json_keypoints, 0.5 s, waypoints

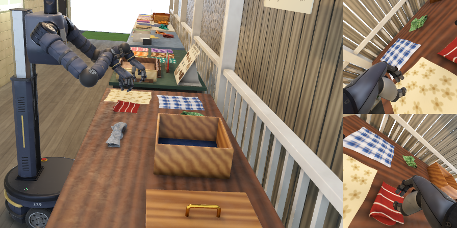R 487 -78 113, 0 0 -100, 96 -29 0, 21, tips 15 29 124, 24 64 125, 6 65 125, -10 40 66, -21 40 60. L 555 143 113, 0 0 -100, -96 29 0, 21, tips 15 -29 124, 23 -65 125, 6 -65 125, -10 -41 66, -21 -40 59. Base. Camera 588 -2102 686, 8 94 -33, 100 -6 8
{"right": {"points": [487.2, -78.0, 232.8, 467.5, -72.2, 112.8, 506.5, -84.1, 112.8], "thumb": [15.4, 28.7, 124.0], "index": [24.0, 64.3, 124.9], "middle": [6.0, 64.6, 125.5], "ring": [-10.2, 40.2, 66.4], "little": [-21.0, 39.5, 59.5]}, "left": {"points": [554.7, 143.4, 232.6, 535.2, 149.4, 112.6, 574.6, 137.6, 112.7], "thumb": [14.9, -28.9, 124.2], "index": [23.4, -64.8, 125.4], "middle": [6.4, -65.2, 125.1], "ring": [-9.9, -40.7, 65.8], "little": [-21.5, -39.5, 59.2]}, "base": [0.0, 0.0, 0.000]}

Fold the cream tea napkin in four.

{"right": {"points": [486.5, -77.8, 233.2, 466.8, -71.9, 113.2, 506.1, -83.9, 113.2], "thumb": [15.6, 28.3, 124.0], "index": [24.1, 64.2, 125.0], "middle": [6.0, 64.5, 125.5], "ring": [-10.3, 40.6, 65.6], "little": [-20.7, 39.5, 59.7]}, "left": {"points": [554.5, 143.5, 232.7, 535.0, 149.4, 112.7, 574.3, 137.6, 112.7], "thumb": [15.4, -28.2, 123.8], "index": [23.4, -64.7, 125.4], "middle": [6.5, -65.3, 125.6], "ring": [-9.9, -40.7, 65.7], "little": [-21.2, -39.4, 58.6]}, "base": [0.0, 0.0, 0.219]}
